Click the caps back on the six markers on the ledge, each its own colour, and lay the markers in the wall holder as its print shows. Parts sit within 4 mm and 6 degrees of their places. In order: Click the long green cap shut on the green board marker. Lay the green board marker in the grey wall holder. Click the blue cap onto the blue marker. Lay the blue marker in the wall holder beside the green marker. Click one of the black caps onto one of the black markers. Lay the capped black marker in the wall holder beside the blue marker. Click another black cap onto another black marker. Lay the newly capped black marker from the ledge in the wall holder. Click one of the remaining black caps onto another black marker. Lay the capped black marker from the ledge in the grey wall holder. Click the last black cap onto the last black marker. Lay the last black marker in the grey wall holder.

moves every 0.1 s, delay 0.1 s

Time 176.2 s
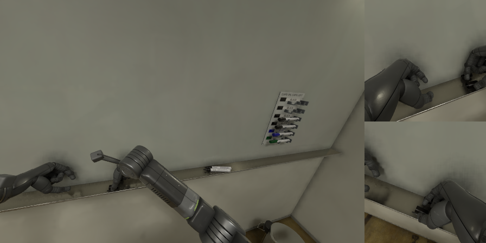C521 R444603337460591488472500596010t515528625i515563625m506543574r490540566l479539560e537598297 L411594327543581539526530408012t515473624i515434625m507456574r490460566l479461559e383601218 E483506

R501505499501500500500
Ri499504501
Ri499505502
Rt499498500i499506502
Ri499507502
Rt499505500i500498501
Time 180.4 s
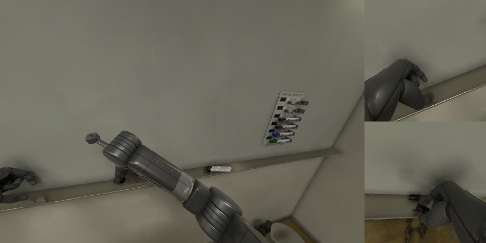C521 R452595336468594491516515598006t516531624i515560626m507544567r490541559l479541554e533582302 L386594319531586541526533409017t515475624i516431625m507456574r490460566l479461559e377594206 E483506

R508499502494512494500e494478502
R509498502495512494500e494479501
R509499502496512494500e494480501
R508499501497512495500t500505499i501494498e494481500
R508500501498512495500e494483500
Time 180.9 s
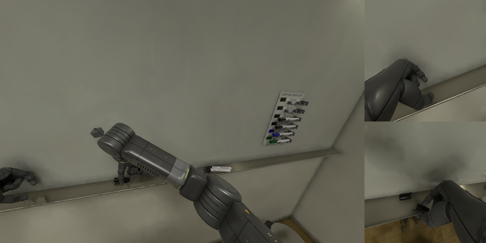C521 R456595337474596486538523590006t516531624i515560626m507544567r490541559l479541554e531572303 L386594319531586541526533409017t515475624i516431625m507456574r490460566l479461559e377594206 E483506

R508499501499512495500e494483499
R509500502500512495500e495485499
R508499502502512496500e495485498
R508500501503512496500e496486498
R508499501504512497500e496487499
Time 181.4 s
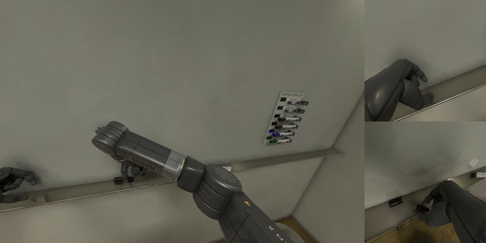C521 R460596339480597490558520579006t516531625i516560626m507544567r490541559l479541554e529564303 L386594319532586541526533409017t515475624i516431625m507456574r490460566l479461559e378594206 E483506

R509500501505512497500e497489499
R509500501506512498500e497489499
R508500501506512498500e497489498
R508501501507513499500e497490498
R508502501508513499500e497491498
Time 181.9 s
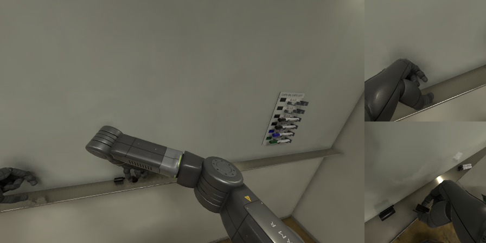C521 R463596340484599503574510567006t516531625i516560626m507544567r490541559l479541554e528558303 L386594319531586541526533409017t515475624i516431625m507456574r490460566l479461559e377594206 E483506

R508502501509512500500e498491499
R508503500509513501500e498492499
R507503501510513502500e497493498
R506504501510513502500e496499498
R505504500510513503500e495503498
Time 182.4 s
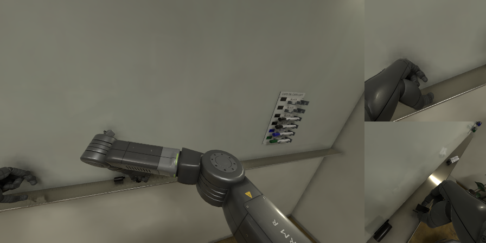C521 R467598341486597522587502549006t516531625i516560626m507544567r490541559l479541554e528553302 L386594319532586541526533409017t515475624i516431625m507456574r490460566l479461559e378594206 E483506

R504506500510513503500
R502504500510512503500
R502507499506507502500
R501507498t499506498
R502508499
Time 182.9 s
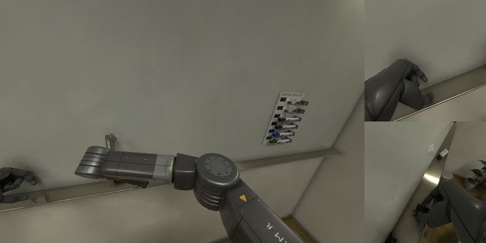C521 R468601343488591539595499531006t516531625i516560626m507544567r490541559l479541554e526556302 L386594319531586541526533409017t515475624i516431625m507456574r490460566l479461559e378594206 E483506

R501507499
R501505499
hold
hold
hold
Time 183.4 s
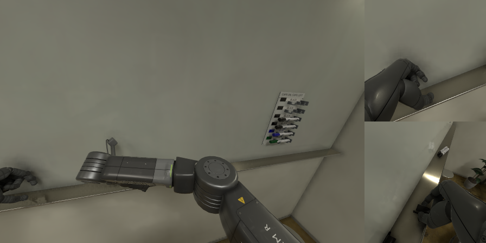C521 R468604342488591539595500531006t514531624i516560626m507544567r490541559l479541554e526558302 L386594319532586541526533409017t515475624i516431625m507456574r490460566l479461559e378594206 E483506

Rt501503499i501498499
Rt501500500i500499500
Rt500499500i500501500
Rt500498500i500502500
Rt500498500i500502500
Rt499497500i499503500
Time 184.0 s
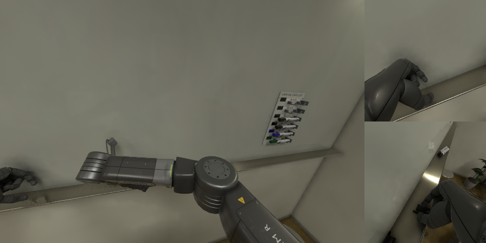C521 R468604342488591539595500531008t514529624i516561626m507544567r490541559l479541554e526558302 L386594319532586541526533409017t515475624i516431625m507456574r490460566l479461559e378594206 E483506

Rt500494500i499508500m500500502r500500502l500500502
Rt500496500m500500505r500499504l500498503
Rt501498500m500500505r500499504
Rm500499503r500500504l501498503
R502496500m500500502r500500502l500500502
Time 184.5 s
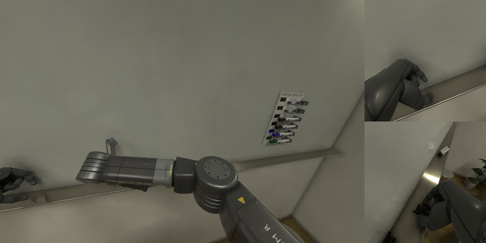C521 R468604342488591539595500531017t514524624i515569626m507544571r490540563l478539556e526558302 L386594319531586541526533409017t515475624i516431625m507456574r490460566l479461559e378594206 E483506

R502490500m499500502r500500502l501500502
R502484498
R502479495r500500501e499484498
R509479494502496500500r500500501l500500501e511477502
R521482497504489500500e531472508
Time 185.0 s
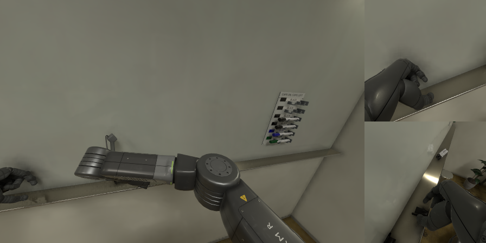C521 R469599342488591539595500531017t515524624i515570626m506543574r490540565l479539559e527555302 L386594319532586541526533409017t515475624i516431625m507456574r490460566l479461559e378594206 E483506

R536488501505483500500e550477513 L506499500497498499500
R546491506505481499500 L513496501492493496500
R551494509505480499500 L520494502488488495500
R551496512505480499500 L523494502486486495500
R551497513505480499500e572496498 L525494503485486496500
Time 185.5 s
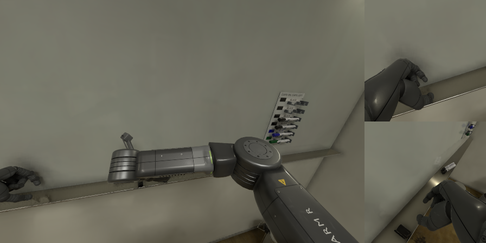C521 R485593343477588542583495555017t515524624i515570626m506543574r490540566l479539560e552545307 L390594319532588535535524409017t515475624i516431625m507456574r490460566l479461559e378594210 E483506

R550497513505480499500e572502492 L526495503486487497500
R550498513505480499500 L527496504486487497500
R550498514506480499500 L527494504487486498500
R550500515506481499500 L527496504487486498500
R551500516505480499500e569512465 L527496505488487499500
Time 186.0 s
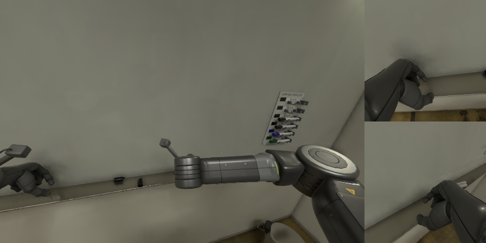C521 R509592350464585540559488580017t515524624i515570626m506543574r490540566l479539560e589547301 L402592320531593521557499418017t515475624i516431625m507456574r490460566l479461559e381590226 E483506

R550500516505480499500e561512461 L526497505488487500500
R549499516506480500500e555514458 L526497505489487501500e517487534
R549500516506480500500e547515457 L526498506490487501500e515483531
R549500516505480499500 L525498506491487501500e514480527
R546500516505481499500 L524498506493488502500e515480525
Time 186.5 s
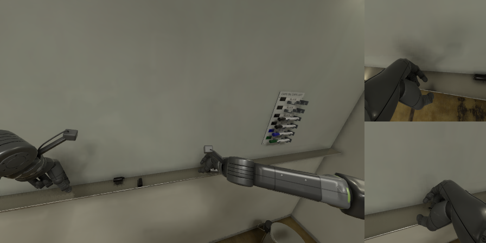C521 R533593358453582533528479594017t515524624i515570626m506543574r490540566l479539560e619553281 L415591323528596509574485435017t515475624i516431625m507456574r490460566l479461559e389584243 E483506

R542500515505482499500 L523498505494489502500e515481522
R539501513505483499500 L521499505495490502500e514483520
R533499512504485500500 L517499504497491502500e513485517
R528499510504488500500 L514500504498492502500e510486513
R525498509504489499500 L513499503498493502500e509484511
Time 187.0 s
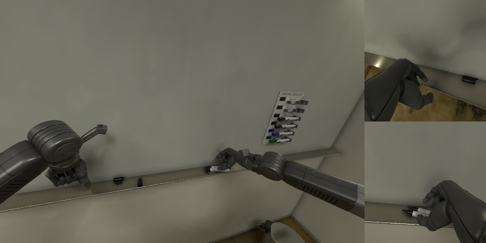C521 R554594365445581523499472596017t515524624i515570626m506543574r490540566l479539560e629557268 L426591326523597504586482452017t515475624i516431625m507456574r490460566l479461559e395575254 E483506

R524500508504488499500 L514499503498493502500e509482511
R522499508504487499500 L516499504499492502500e511479512
R520500506504486499500e497511506 L517500504499491502500e513479512
R513498504503488500500 L519500505500490503500e516478513
R505498501502494500500 L522500506501489504500e520478515
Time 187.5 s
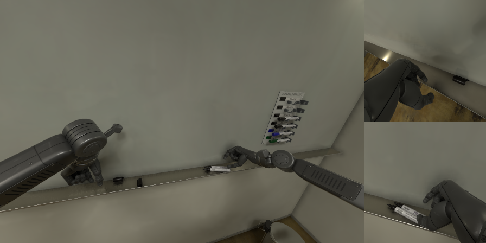C521 R567594370442580517479466592017t515524624i515570626m506543574r490540566l479539560e629560268 L433591328518598504593484466017t515475624i516431625m507456574r490460566l479461559e400566259 E483506

R499497499 L524501507502488504500e524478517
L524500507502487504500e527480516
L524500507504487504500e529482516
L524500507505487505500e531484515
L524502507506487504500e531488514
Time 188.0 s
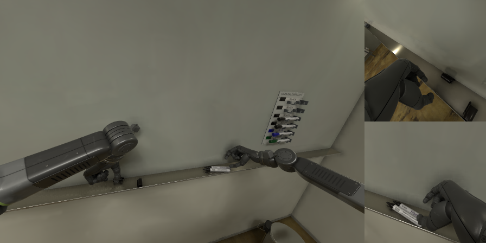C521 R568594370441580515475464590017t515524624i515570626m506543574r490540566l479539560e629561268 L445592332510599511599492486017t515475624i516431625m507456574r490460566l479461559e412556267 E483506

L524502508507486504500e533489513
L524503508508486503500e533491512
L524503508508487503500e535492511
L524502508509487503500e535493509
L523502508510487503500e536496508
